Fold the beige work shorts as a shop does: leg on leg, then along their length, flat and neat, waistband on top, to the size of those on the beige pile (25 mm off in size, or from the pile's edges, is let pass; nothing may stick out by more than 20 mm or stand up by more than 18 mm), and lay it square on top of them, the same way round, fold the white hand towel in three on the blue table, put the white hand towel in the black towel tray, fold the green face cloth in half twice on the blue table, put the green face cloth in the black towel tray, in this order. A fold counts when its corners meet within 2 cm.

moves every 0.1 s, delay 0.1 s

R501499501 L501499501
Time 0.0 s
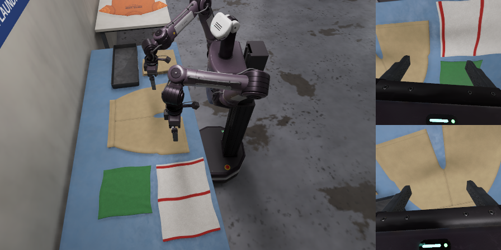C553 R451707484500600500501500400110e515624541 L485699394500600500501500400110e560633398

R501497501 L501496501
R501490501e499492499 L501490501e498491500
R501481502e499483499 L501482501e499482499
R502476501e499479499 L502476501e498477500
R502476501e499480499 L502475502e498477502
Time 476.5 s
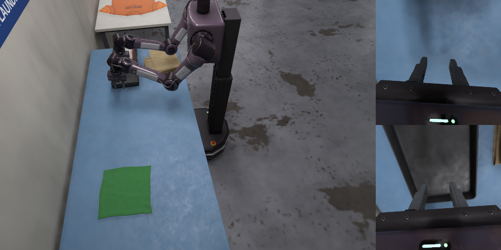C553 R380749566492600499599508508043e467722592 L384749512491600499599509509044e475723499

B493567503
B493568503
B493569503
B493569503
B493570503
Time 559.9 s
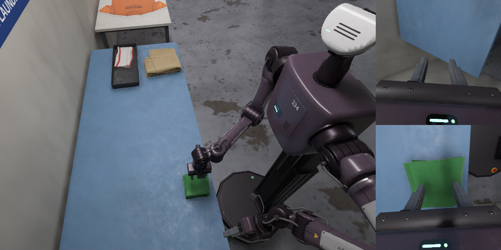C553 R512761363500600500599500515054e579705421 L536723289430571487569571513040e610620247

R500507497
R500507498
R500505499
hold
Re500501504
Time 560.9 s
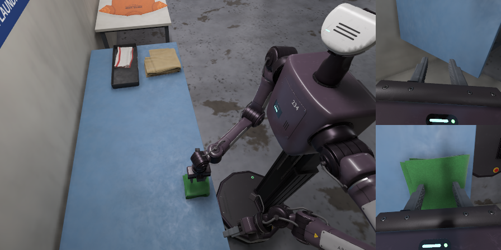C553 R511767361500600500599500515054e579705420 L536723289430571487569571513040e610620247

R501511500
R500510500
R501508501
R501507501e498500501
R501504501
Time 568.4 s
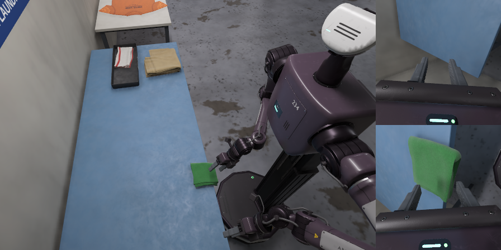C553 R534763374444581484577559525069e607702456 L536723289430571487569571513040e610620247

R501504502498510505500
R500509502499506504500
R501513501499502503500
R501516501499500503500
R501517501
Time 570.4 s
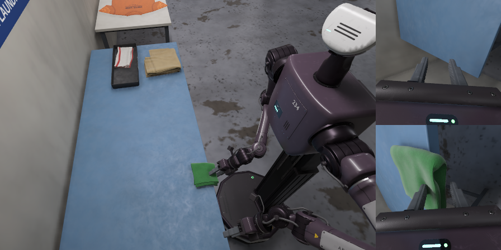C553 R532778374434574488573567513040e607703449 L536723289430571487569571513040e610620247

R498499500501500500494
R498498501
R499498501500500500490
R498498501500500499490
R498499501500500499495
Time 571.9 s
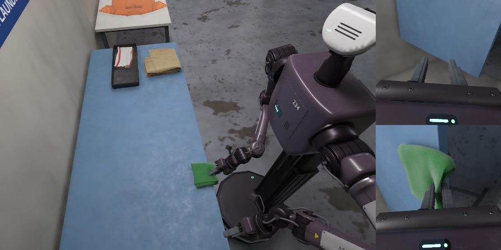C553 R530775373435575488574566513014e606704449 L536723289430571487569571513040e611620247

hold
hold
hold
R497500501500500501494
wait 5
R497497501
R497494501499500501500
R497492501
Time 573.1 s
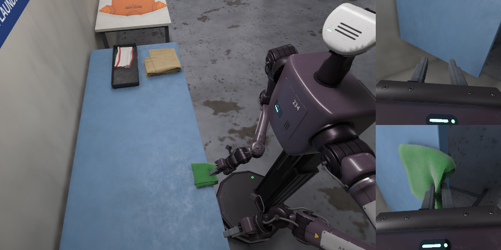C553 R530774373435575488574566514011e606704449 L536723289430571487569571513040e610620247

R497490501
R499489501
R501488501
R500487500
R499487500
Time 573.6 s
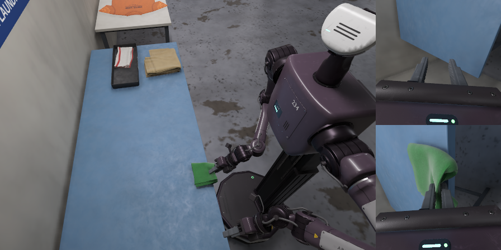C553 R529769373434574488573567513011e606703450 L536723289430571487569571513040e610620247

R496485500500500499500
R494485500
R492485500
R492484499500500499500
R491484499
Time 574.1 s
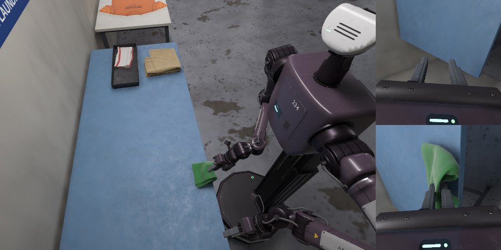C553 R526762373435575488574566514011e605704450 L536723289430571487569571513040e610620247

R490484499500500499500
R489485499500500499500
R489485499500501498500
R488485499
R487484498500500498500
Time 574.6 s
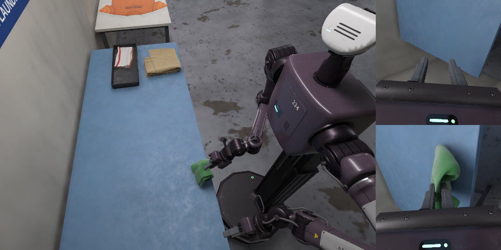C553 R520753372437577488576564513011e602705447 L536723289430571487569571513040e610620247

R485485498500500498500
R484486498501500498500
R484489498501500498500
R484491498500500498500
R484495498500500498500
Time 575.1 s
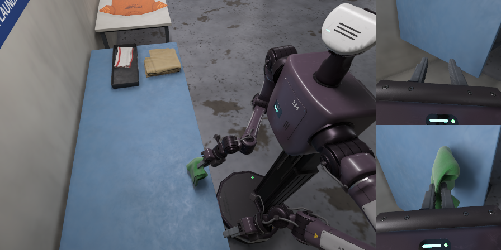C553 R511746370440579489578561514011e595706442 L536723289430571487569571513040e610620247

R483497498
R483498498500500499500
R483498498
R484498498
R484499498
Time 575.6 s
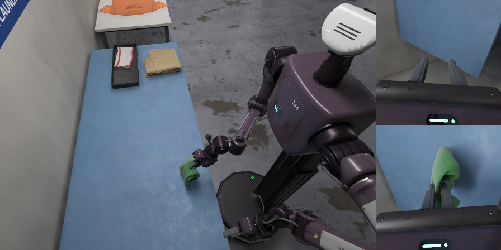C553 R502744368442581489580559514011e589707437 L536723289430571487569571513040e610620247

R484499498
R485499498
R485498499
R485498498500500499500
R486499498
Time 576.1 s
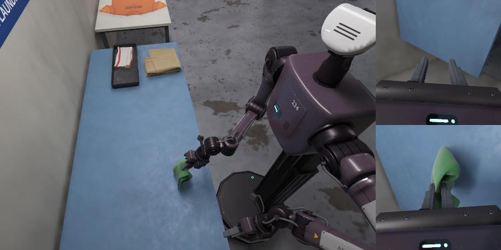C553 R492744367442581489580559514011e585706432 L536723289430571487569571513040e610620247

R487499498
R488499499
R489499499
R490499499
R491499499
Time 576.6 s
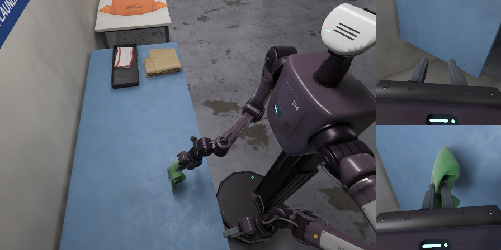C553 R485744366443582490580558514011e581706428 L536723289430571487569571513040e610620247

R492499500
R494499500
hold
hold
hold
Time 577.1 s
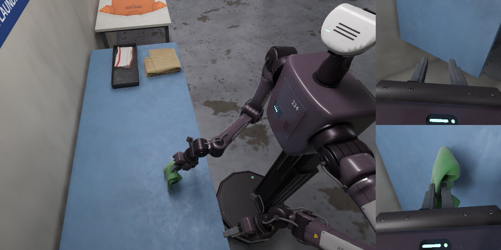C553 R480744365443581490580558514011e579705426 L536723289430571487569571513040e610620247

hold
hold
hold
hold
hold
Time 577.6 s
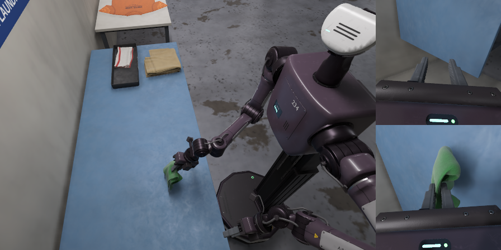C553 R481744365443581490580558514011e579705426 L536723289430571487569571513040e610620247

hold
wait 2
R502502501
R503505502
R505506502
R505506502
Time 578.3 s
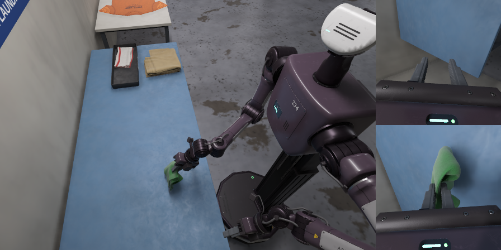C553 R481746365443582490580558514011e580705426 L536723289430571487569571513040e610620247

R505506501
R506507502
R507507502500499501500e508501499
R508506502
R508504502499500502500
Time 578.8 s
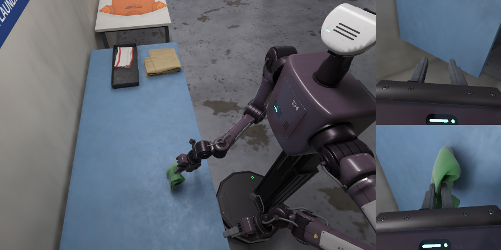C553 R484750365442581489580559515011e583706426 L536723289430571487569571513040e610620247

R509504503
R510504503500500502500
R511504503500500503500
R511504503499500503500
R512504503499500502500
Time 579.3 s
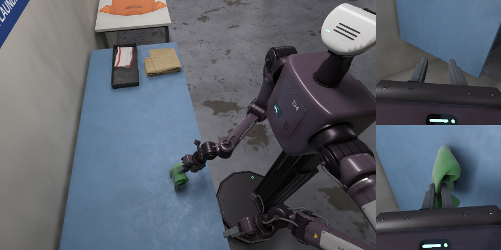C553 R489752366439579489577562515011e588707429 L536723289430571487569571513040e610620247

R512504503500500502500
R512504503500500503500
R511504503499500503500
R510505503499500503500
R510506502499500504500
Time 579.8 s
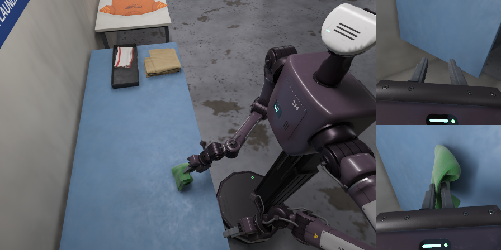C553 R495755367436576488574566514011e594707433 L536723289430571487569571513040e610620247

R510507503499500504500
R510508503499500503500
R510507502499500503500
R510508502500500504500
R509508503500500504500
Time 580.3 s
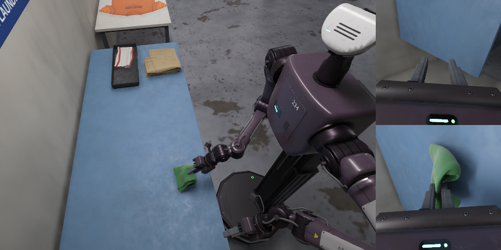C553 R500759368431571487570570513010e598706436 L536723289430571487569571513040e610620247

R509508503499500503500
R509509503499500503500
R509508503499500504500
R509507503499500504500
R509508502499500503500
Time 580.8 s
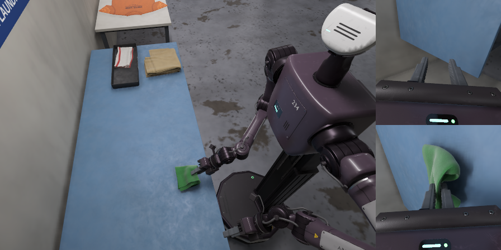C553 R505764369427566486565575512010e602706439 L536723289430571487569571513040e610620247

R509508502500500503500
R509506503500500503500
R509506503499500503500
R509506502499500503500
R509505502499500503500
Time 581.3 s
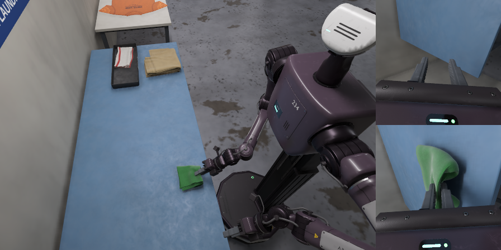C553 R510768370423563486562578511010e604705440 L536723289430571487569571513040e610620247

R509504502499500503500
R509504503500500503500
R509503503500500503500
R509503502
R508503502499500502500
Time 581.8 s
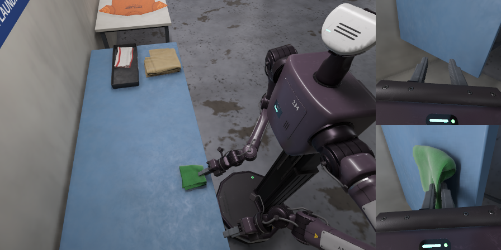C553 R514771371420559485558581511010e607705441 L536723289430571487569571513040e610620247

R508503503499500502500
R508502503500500502500
R507502502500500502500
hold
hold
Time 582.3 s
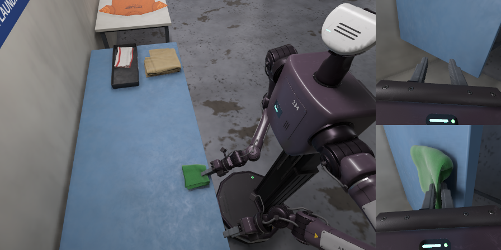C553 R518773371419556485555583510010e609704442 L536723289430571487569571513040e610620247

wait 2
R500499501500500500510
R500498501500500500518
R499497501
R499496501500500501526
R498495500
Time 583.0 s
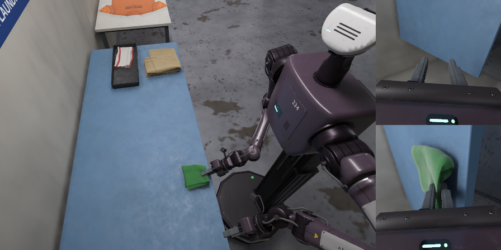C553 R518772371419557485556582511010e609704442 L536723289430571487569571513040e610620247

R498496500
R498496501
R499496501
hold
hold
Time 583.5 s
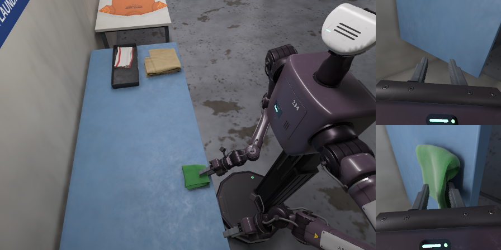C553 R516770371418556485555583511036e609704442 L536723289430571487569571513040e610620247

R502499501
R505499502
R515499504499500499500
R524498505500501498500
R527495506501501497500
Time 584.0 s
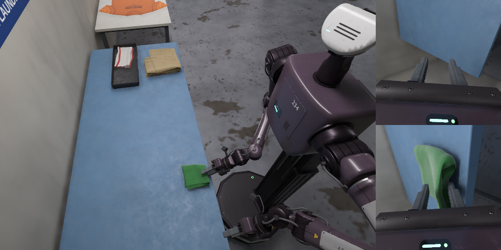C553 R520770372419557485556582510036e610704443 L536723289430571487569571513040e610620247

R525491505501500496500
R517485504501500494500
R508481502501499492500
R501484500502494492500
R497490499503489493503
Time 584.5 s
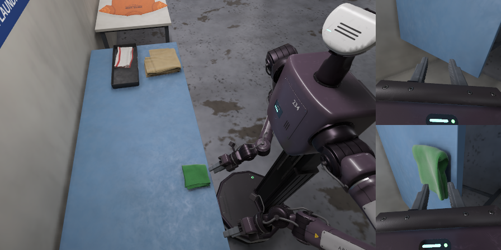C553 R530763373426566485565575513036e617701447 L536723289430571487569571513040e610620247

R496492498504487494500
R496492498504486494500
R496492498503485493500e490499513
R496493497503485492500
R495494497504485493500
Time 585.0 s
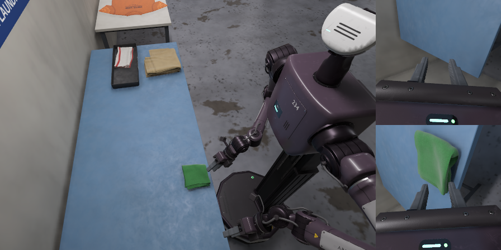C553 R527758372441576473568565535039e612701455 L536723289430571487569571513040e610620247

R494494498504485493500
R495496498503485492500
R495497498503485493500
R495499499505484494500
R495500499506483495500
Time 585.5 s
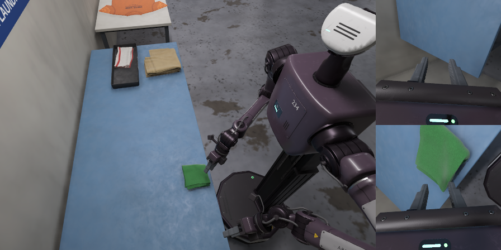C553 R524756370461585465562552559039e607702456 L536723289430571487569571513040e610620247

R493500498506482497500
R492500497506482498500
R492501496506482498500
R492501495506482498500
R492501495506483498500
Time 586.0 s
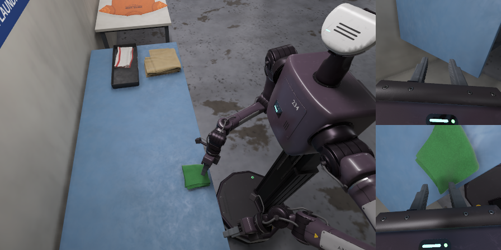C553 R519757368478591466540540582039e602706443 L536723289430571487569571513040e610620247

R491501495506483498500
R491501495506484498500e481501472
R492501496506485499500e482499477
R496500498504491499500e485499489
R499499500501497500500e488500499
